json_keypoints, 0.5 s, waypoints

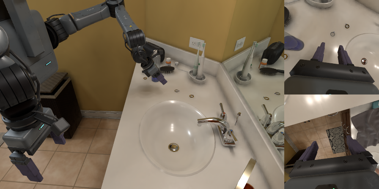R 356 -353 1141, 1 0 -100, 3 -100 0, 94. L 582 289 1004, 56 25 -79, 40 -92 0, 44. Base. Camera 646 -572 1515, -17 80 -58, 98 19 -3
{"right": {"points": [354.7, -353.0, 1261.0, 353.6, -295.5, 1141.2, 357.6, -409.5, 1140.8]}, "left": {"points": [513.7, 258.9, 1098.3, 594.4, 259.5, 1003.8, 568.7, 318.1, 1004.0]}, "base": [0.0, 0.0, 0.000]}

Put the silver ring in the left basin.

{"right": {"points": [354.7, -352.9, 1261.1, 353.7, -295.5, 1141.2, 357.6, -409.4, 1140.9]}, "left": {"points": [588.5, 302.7, 1042.4, 667.9, 290.8, 947.6, 651.2, 352.6, 947.5]}}
